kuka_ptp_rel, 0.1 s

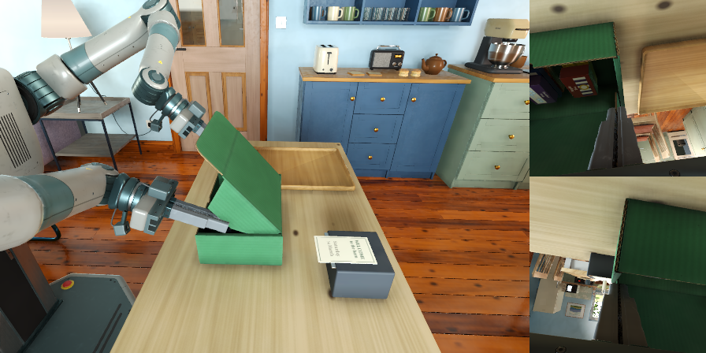R joints 101 31 -118 131 15 -89 114, 678 -124 109, 93 1 -36, -2 100 -1, 2. L joints 123 29 -121 125 55 -69 108, 662 121 159, 74 1 -68, -2 100 -1, 2. Torso joints 545. Base. Camera 784 -594 497, -3 87 -50, 100 4 1

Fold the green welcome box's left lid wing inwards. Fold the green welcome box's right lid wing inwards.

R: GRIP(0.4)
L: GRIP(0.3)
